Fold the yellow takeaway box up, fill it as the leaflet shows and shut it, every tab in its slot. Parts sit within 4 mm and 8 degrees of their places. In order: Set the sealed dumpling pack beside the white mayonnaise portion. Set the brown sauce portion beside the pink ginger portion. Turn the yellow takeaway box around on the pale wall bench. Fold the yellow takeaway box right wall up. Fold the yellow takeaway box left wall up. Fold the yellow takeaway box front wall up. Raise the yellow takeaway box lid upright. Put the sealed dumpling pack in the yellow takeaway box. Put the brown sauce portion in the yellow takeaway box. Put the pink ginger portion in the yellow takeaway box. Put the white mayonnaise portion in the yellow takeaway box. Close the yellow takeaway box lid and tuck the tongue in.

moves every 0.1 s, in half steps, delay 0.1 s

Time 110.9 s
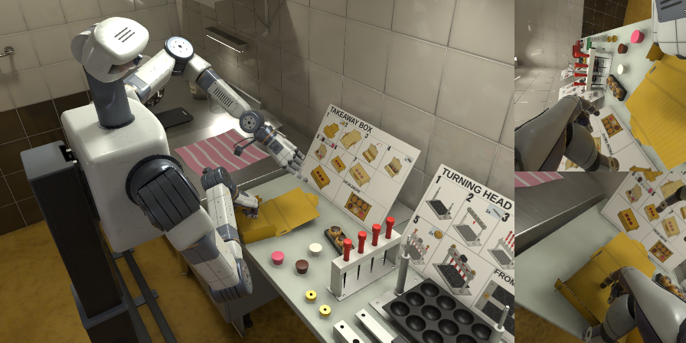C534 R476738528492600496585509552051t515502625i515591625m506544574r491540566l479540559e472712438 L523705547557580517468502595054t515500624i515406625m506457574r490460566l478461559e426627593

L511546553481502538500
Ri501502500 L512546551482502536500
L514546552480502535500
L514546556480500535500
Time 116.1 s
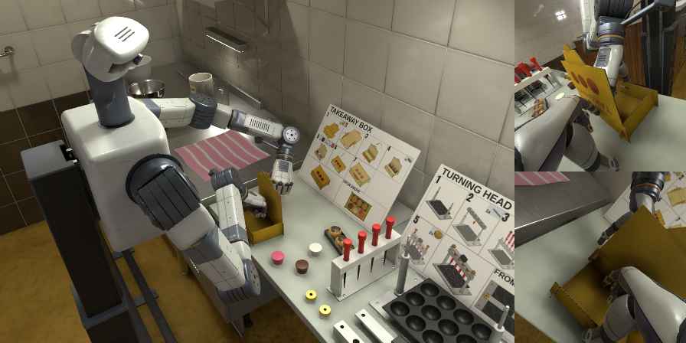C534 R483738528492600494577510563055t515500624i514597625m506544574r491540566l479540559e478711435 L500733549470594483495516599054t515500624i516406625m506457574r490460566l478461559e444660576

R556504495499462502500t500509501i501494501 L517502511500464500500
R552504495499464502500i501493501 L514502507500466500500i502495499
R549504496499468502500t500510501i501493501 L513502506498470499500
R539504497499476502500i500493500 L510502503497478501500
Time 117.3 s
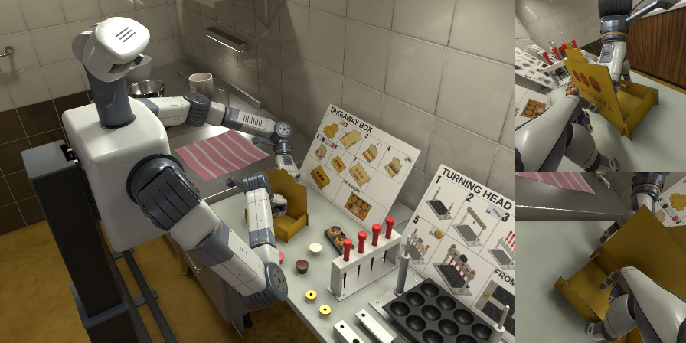C534 R497738525495599491549510587043t514508625i515589625m506544574r491540566l479540559e493706427 L507733553478594473460516590056t515500624i516402625m506457574r490460566l478461559e438660581

R500496500i500502500
R500482500i500502500
R500464500e514490507
R498446499
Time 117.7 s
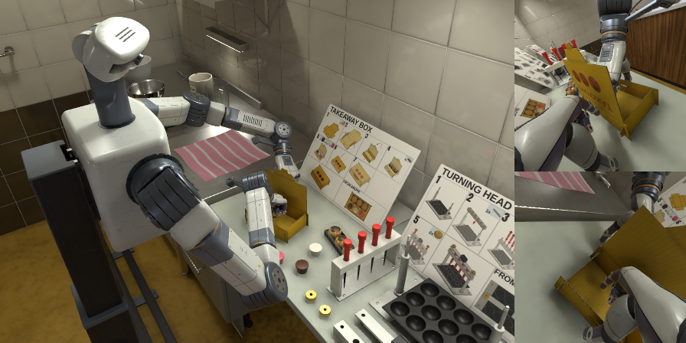C534 R497736525495599491549510587050t514503624i515591625m506544574r491540566l479540559e494705427 L507733553478594473460516590054t515500624i515405626m506457574r490460566l478461559e438660580

R496436496
R494424495
R494430495
R496458498
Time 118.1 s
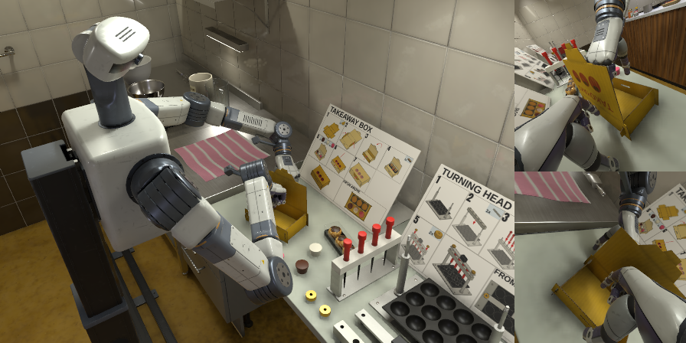C534 R496725524495599491549510587050t514503624i515592626m506544574r491540566l479540559e496703429 L507733553478594473460516590054t515500624i515405626m506457574r490460566l478461559e438660580

hold
R500500500
hold
hold
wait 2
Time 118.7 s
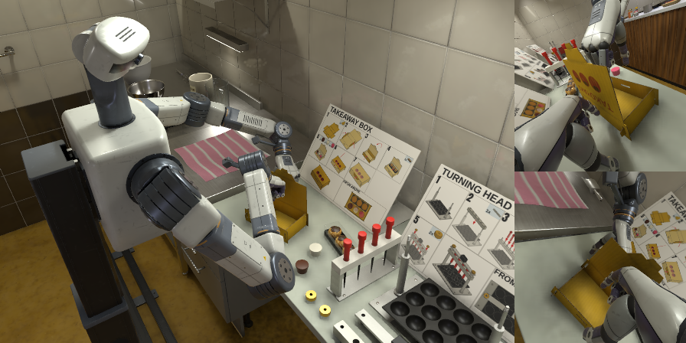C534 R496719524495599491549510587050t514503624i515592626m506544574r491540566l479540559e497702431 L507733553478594473460516590054t515500624i515405626m506457574r490460566l478461559e438660580

R499500502
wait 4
Rt500497500i500503500
Rt500492501i500508500
Rt500488500i500512499
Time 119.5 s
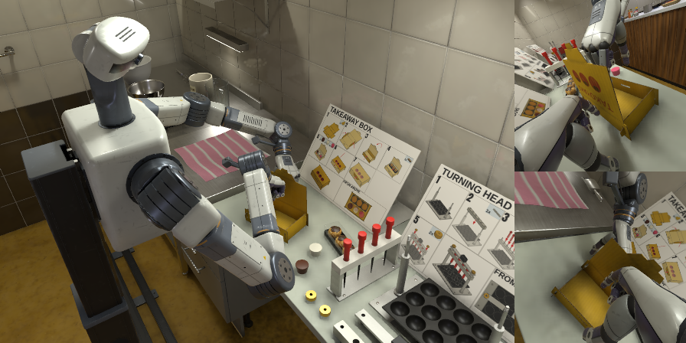C534 R495719524495599491549510587056t514499625i515596626m506544574r491540566l479540559e497702432 L507733553478594473460516590054t515500624i515405626m506457574r490460566l478461559e438660580

Rt501489498i501510498
hold
hold
Ri500503499
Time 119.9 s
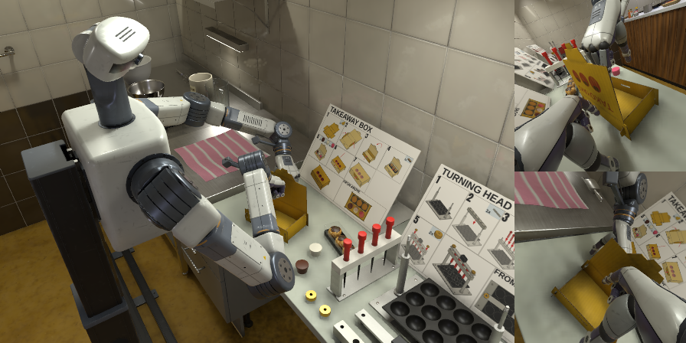C534 R495719524495599491549510587069t515489623i516603625m506544574r491540566l479540559e497702432 L507733553478594473460516590054t515500624i515405626m506457574r490460566l478461559e438660580

Rt500499500
hold
hold
hold
R512500463503516499500t500510502i499491502
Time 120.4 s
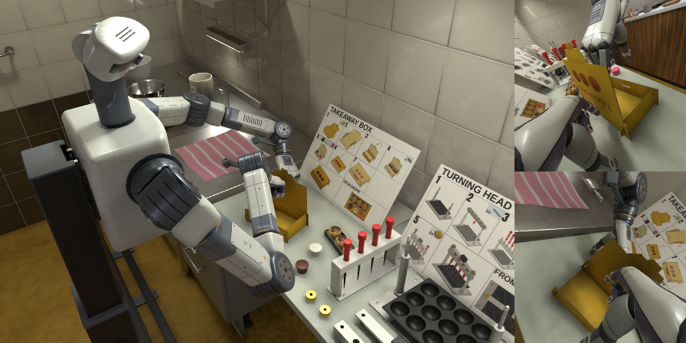C534 R495719524495599491549510587072t515487623i516606624m506544574r491540566l479540559e497702432 L507733553478594473460516590054t515500624i515405626m506457574r490460566l478461559e438660580

R527500429504532497500i499489502
R551500407504540496500t500509501i500493501
R573496409504542496500t500505500i500501499
R591496418504540497500i500505498e511492425
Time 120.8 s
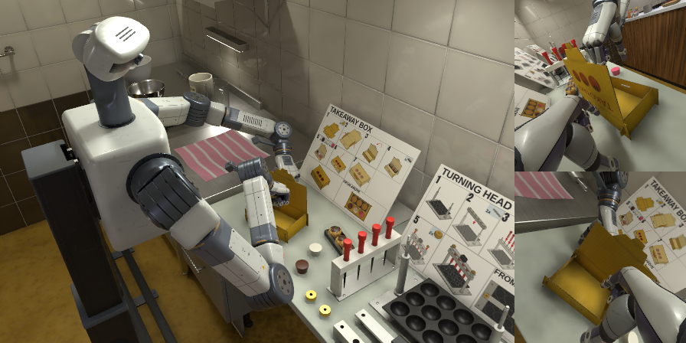C534 R500719513495600494563508578056t515497625i515592627m506544574r491540566l479540559e496704422 L507733554478594473460516590054t515500624i515405626m506457574r490460566l478461559e438660580

R600498431504538497500i500505498e516486437
R607498444503538495500i500505498
R610500450503538495500i500505498
R616504462503538495500t500501500i500507498 L500500500
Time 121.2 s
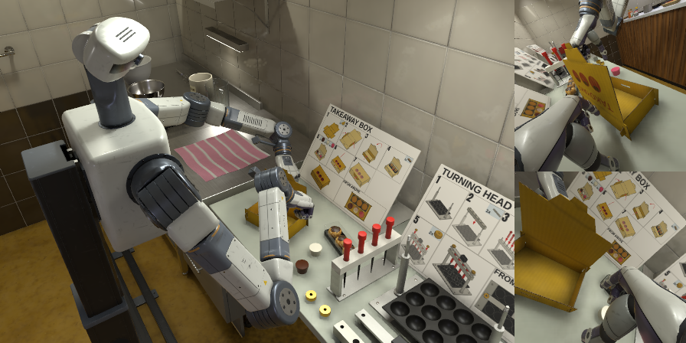C534 R522719498497600498583504556054t515499624i515593627m506544574r491540566l479540559e499701407 L507733554478594473460516590054t515500624i515405626m506457574r490460566l478461559e438660581

R618510474501536494500t500511501i500499500m500500499r500500499l500500499
R620518493500530496500t499500500i500505498m499500500r499500500l500499500
R610522508500520496500t500498500i500504498m499500500
R573518510501510498500m500500501r500500501
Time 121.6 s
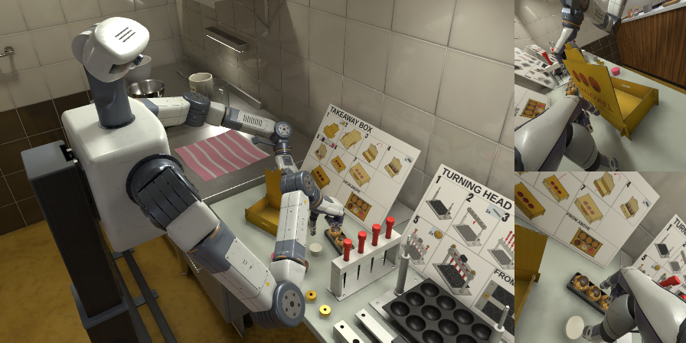C534 R545721494499600500593501536049t515504625i515592627m506544574r490540565l479539559e502699410 L507733553478594473460516590054t515500624i515405626m506457574r490460566l478461559e438660580

R530508506i500505498
Ri500505498
R497498501t500499500
Rt500508501i500501500m500500499
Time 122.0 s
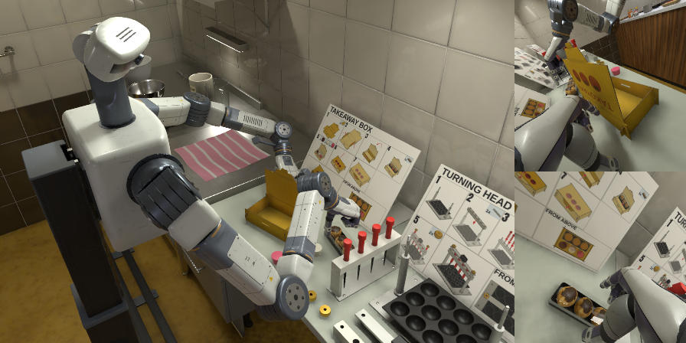C534 R552723495500600500594500533053t515500625i515593627m506544575r490540566l479539559e503699411 L507733553478594473460516590054t515500624i515405626m506457574r490460566l478461559e438660580

Rt501524500i501484502m500500497r500500497l500501498
Rt502538496i502468500l501500497
R500500500t502534494i502466498m500500497r500500497l501501497
Rt499478499i499516496m500500502r500500502l500500502
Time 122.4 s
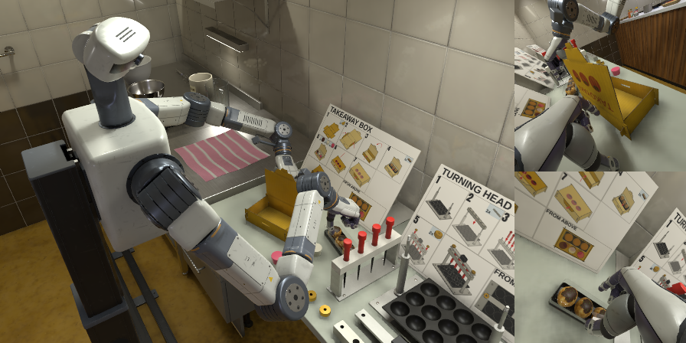C534 R552723495500600500594500533024t516521625i516578629m506544572r490540564l479539558e503699411 L507733554478594473460516590054t515500624i515405626m506457574r490460566l478461559e438660580

Rr500500502l500500502
Ri498529498
Rr500500501l500500501
hold
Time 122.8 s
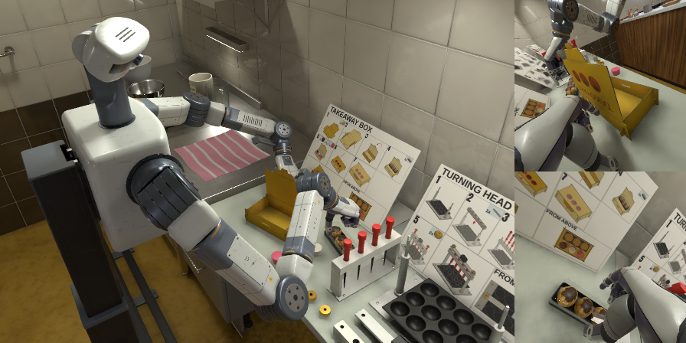C534 R552723495500600500594500533050t515503624i515592626m506544574r490540565l479539559e503699411 L507733553478594473460516590054t515500624i515405626m506457574r490460566l478461559e438660580

R498506499t500499500
R495528497
R493548496500498500500
R493552496e487508487
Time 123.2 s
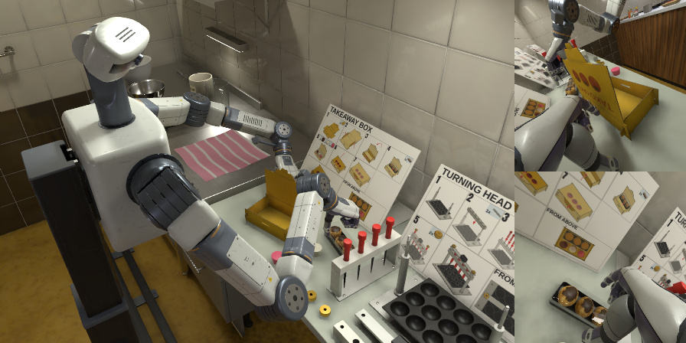C534 R551726495500600500594500534054t515499624i515594625m506544574r490540566l479539559e501700410 L507733553478594473460516590054t515500624i515405626m506457574r490460566l478461559e438660580

R496540498e492504489
R500522500
hold
R500502500
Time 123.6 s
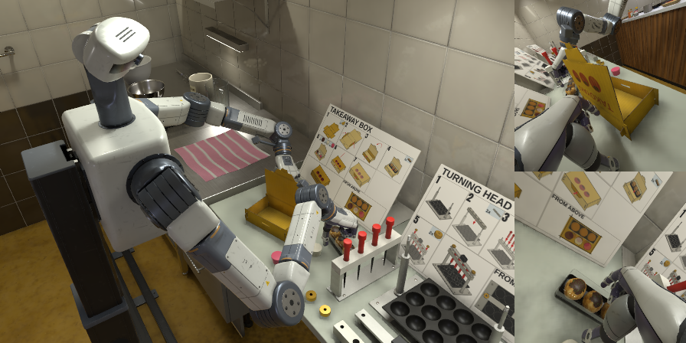C534 R551733495500600500594500534054t515499624i515594625m506544574r490540566l479539559e500701408 L507733553478594473460516590054t515500624i515405626m506457574r490460566l478461559e438660580

hold
Rt500503500
Rt502512501
Rt501510501
Rt500510501
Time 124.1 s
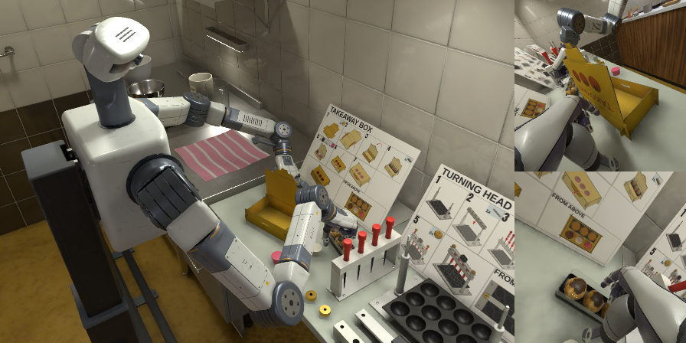C534 R550733495500600500594500534048t516506625i515594625m506544574r490540566l479539559e500701408 L507733553478594473460516590054t515500624i515405626m506457574r490460566l478461559e438660580

Rt500510501
Rt500510500
Rt501510500
Rt501510500
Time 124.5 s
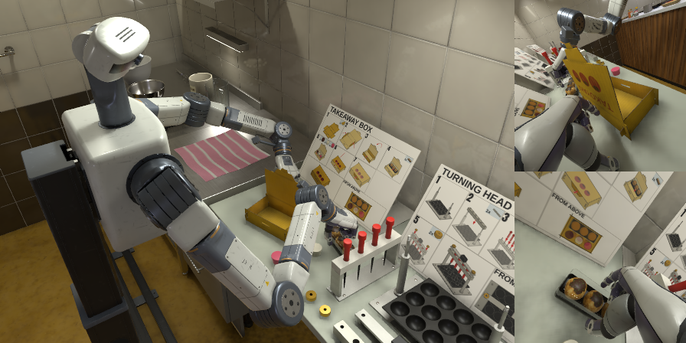C534 R550733495500600500594500534038t516516626i515594625m506544574r490540566l479539559e500701408 L507733553478594473460516590054t515500624i515405626m506457574r490460566l478461559e438660580

Rt502509500
Rt502509499
Rt501510499
Rt501509499
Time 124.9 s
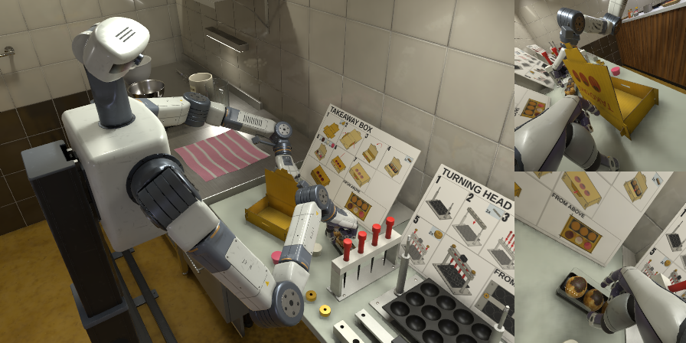C534 R550733495500600500594500534026t518528625i515594625m506544574r490540566l479539559e500701408 L507733553478594473460516590054t515500624i515405626m506457574r490460566l478461559e438660580

Rt500509499
Rt499510498
R500498500t499510498
R500488500t499510498
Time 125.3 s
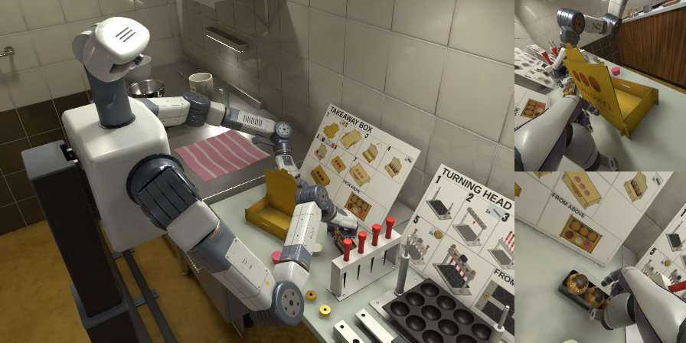C534 R550733495500600500594500534022t518534625i515597625m506544574r490540566l479539559e500701408 L507733553478594473460516590054t515500624i515405626m506457574r490460566l478461559e438660580

R500476500t500510498
R500462500
R500458500t500510497
R500470500
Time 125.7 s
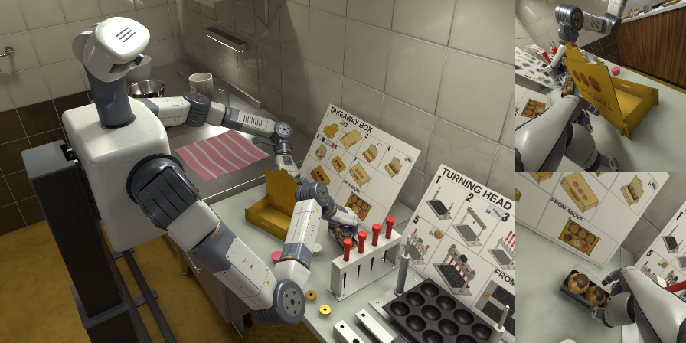C534 R550729494500600500594500534020t517537625i515600624m506544574r490540566l479539559e501700409 L507733553478594473460516590054t515500624i515405626m506457574r490460566l478461559e438660580

R500488500
hold
hold
R498494499
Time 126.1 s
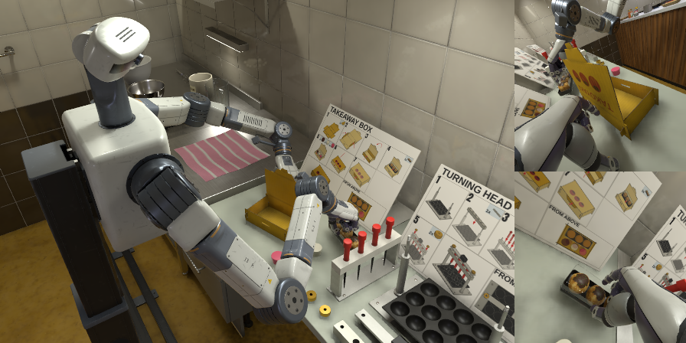C534 R550725494500600500594500534019t517538625i515601624m506544574r490540566l479539559e502699409 L507733553478594473460516590054t515500624i515405626m506457574r490460566l478461559e438660580

R487464498
R476428495
R463408493
R456406494
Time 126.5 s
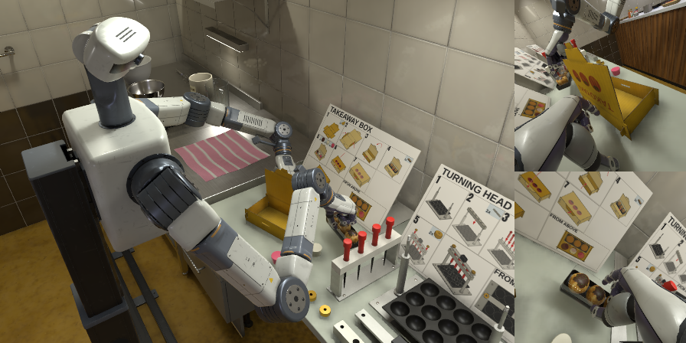C534 R547714494500600500594500534019t517538625i515601624m506544574r490540566l479539559e504698410 L507733554478594473460516590054t515500624i515405626m506457574r490460566l478461559e438660580

R449410499500494500500
R445416503500490500500e524482523
R435424510497486501500e521484529
R426432514497482501500
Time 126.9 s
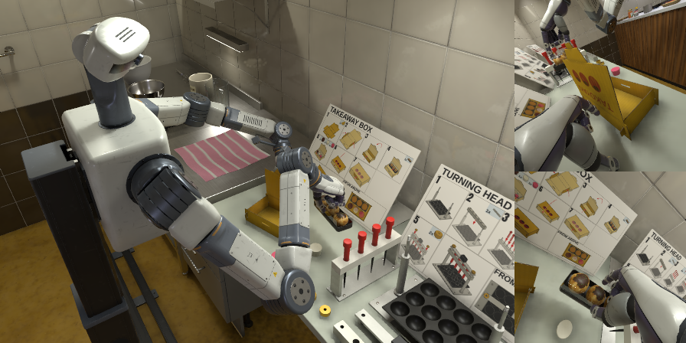C534 R538700494501600501592499538019t517538625i515601624m506544574r490540566l479539559e507696413 L507733553478594473460516590054t515500624i515405626m506457574r490460566l478461559e438660580

R415448522499480502500
R410462528500480500500
R406480535500480500500e509490540
R410496540500478500500e518482531
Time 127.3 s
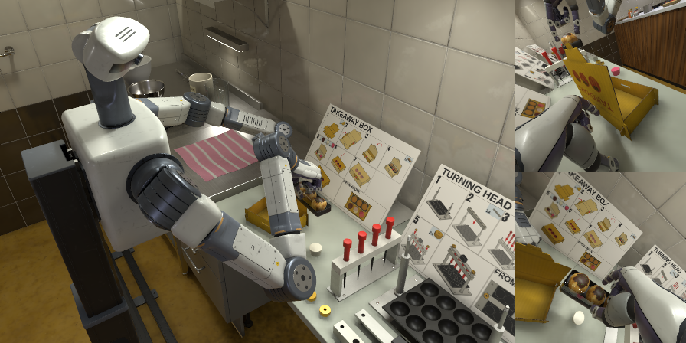C534 R521690498501600500587499550019t517538625i515601624m506544574r490540566l479539559e508695421 L507733553478594473460516590054t515500624i515405626m506457574r490460566l478461559e438660580

R413516544499478502500e508490529
R418532546499478502500e488508532
R426546550499478502500e478518527
R435556553499476502500
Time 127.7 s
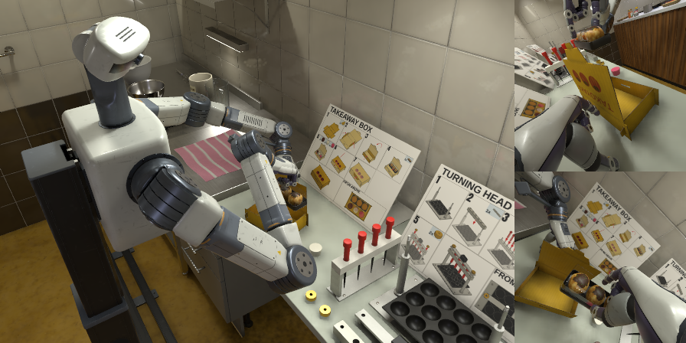C534 R503695508501600499578500563019t517538625i515601624m506544574r490540566l479539559e508694429 L507733553478594473460516590054t515500624i515405626m506457574r490460566l478461559e438660580

R450566555502474501500
R469574554502476501500
R496580552502482501500
R520574546502490501500
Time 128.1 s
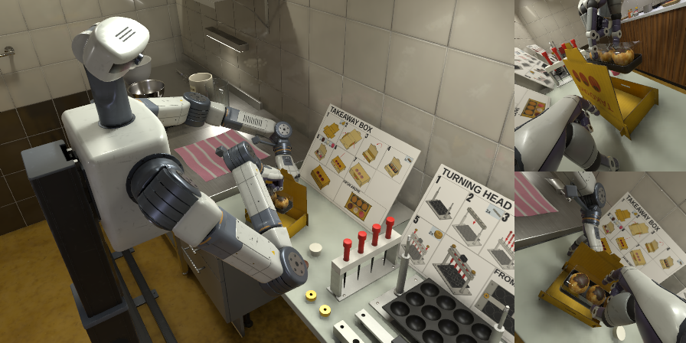C534 R496707517500600499568500574019t517538625i515601624m506544574r490540566l479539559e504697430 L507733554478594473460516590054t515500624i515405626m506457574r490460566l478461559e438660580

R522550527
R512522511
hold
hold
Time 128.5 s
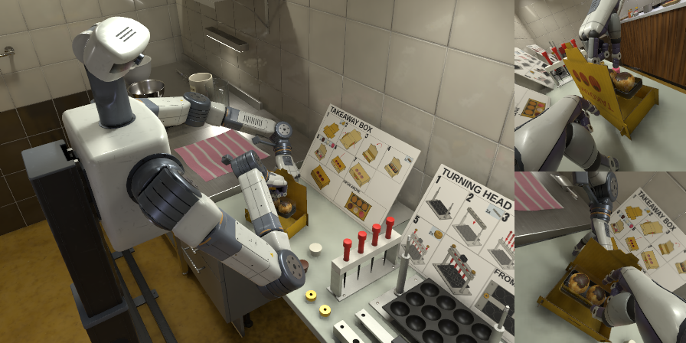C534 R498715522500600500565500576019t517538625i515601624m506544574r490540566l479539559e503699429 L507733554478594473460516590054t515500624i515405626m506457574r490460566l478461559e438660580

hold
hold
R505520503 L500500496500502500500
R506542505 L499500493500504500500
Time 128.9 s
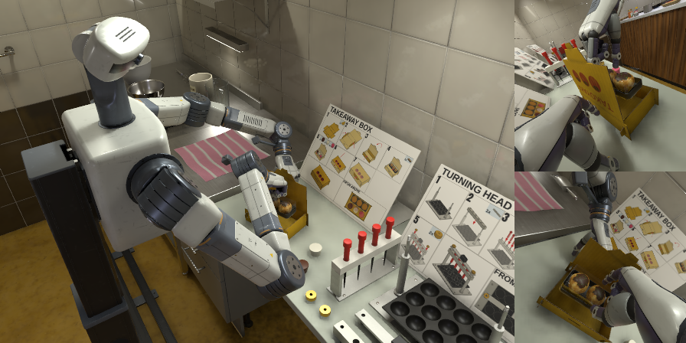C534 R499715522500600500566500575019t517538625i515601624m506544574r490540566l479539559e503699428 L507733554478594473460516590054t515500624i515405626m506457574r490460566l478461559e438660580

R507556508 L499500493
R507554508
R509550509e496504491
R507544508 L500500500
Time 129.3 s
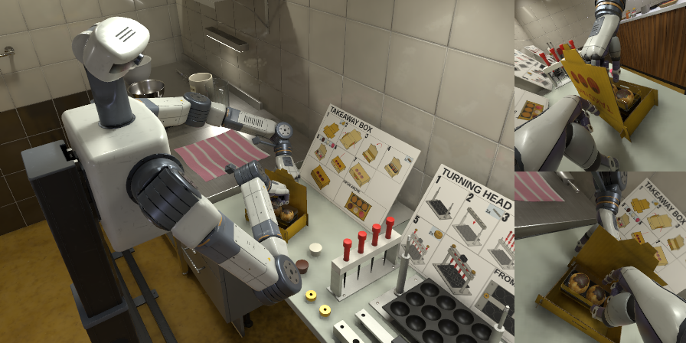C534 R500726523500600500566500575019t517538625i515601624m506544574r490540566l479539559e501701426 L507733552477594474462516591054t515500624i515405626m506457574r490460566l478461559e439660580

R506532505
R501526503
R500514500
hold
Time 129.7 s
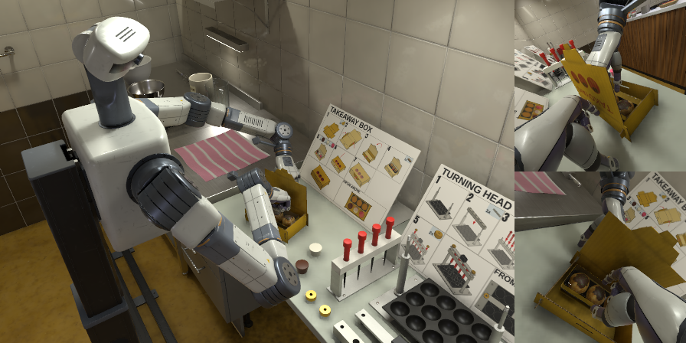C534 R501732524500600500566500575019t517538625i515601624m506544574r490540566l479539559e500701425 L507733552477594474462516591054t515500624i515405626m506457574r490460566l478461559e439660580

hold
Rt500497499i500499500
Rt501498499i500499500
Rt502498499i500499500
Rt501497499
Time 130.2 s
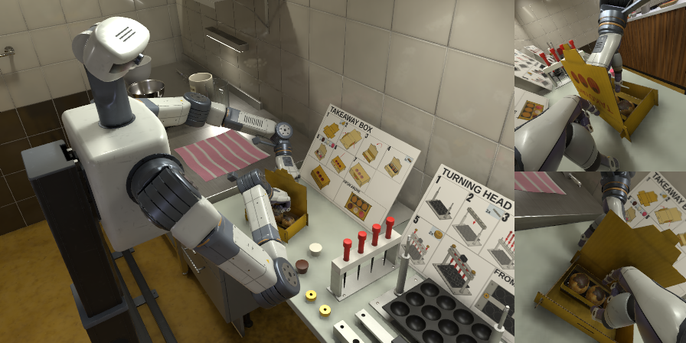C534 R501732524500600500566500575022t517535624i515601624m506544574r490540566l479539559e500701425 L507733552477594474462516591054t515500624i515405626m506457574r490460566l478461559e439660580

R500500500t501495500
Rt500494500
Rt499498501i500501500
hold
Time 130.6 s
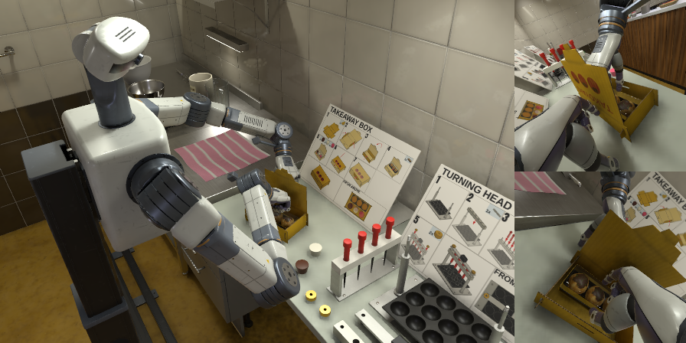C534 R501732524500600500566500575026t518531624i515600624m506544574r490540566l479539559e500701425 L507733552477594474462516591054t515500624i515405626m506457574r490460566l478461559e439660580

Rt498502500
Rt499502500
Rt499502500i500499500
Rt500502500
hold
R500500500505500494500
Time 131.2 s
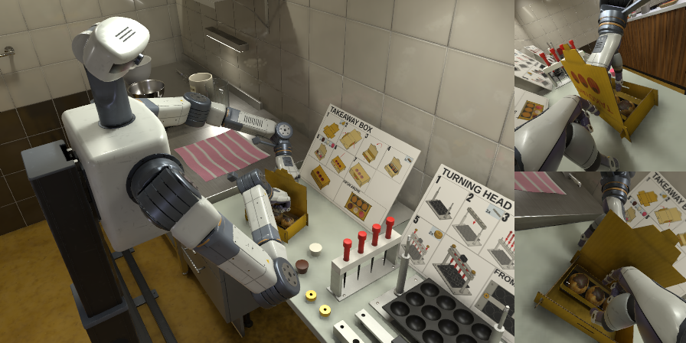C534 R501732524500600500566500575024t516533624i515601624m506544574r490540566l479539559e500702425 L507733552477594474462516591054t515500624i515405626m506457574r490460566l478461559e439660580

R499498497516500486500t499500500
R497496496524500479500
R497494496529502474500
R498494499530502472500
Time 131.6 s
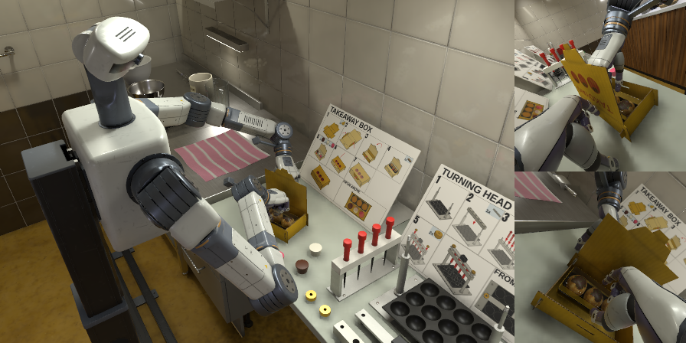C534 R501732525512598514565482574024t515533624i515601624m506544574r490540566l479539559e497704419 L507733552477594474462516591054t515500624i515405626m506457574r490460566l478461559e439660580

R498496499531502473500
R500498500530502475500e479510462
R500498500529502474500
R502498501529502474500
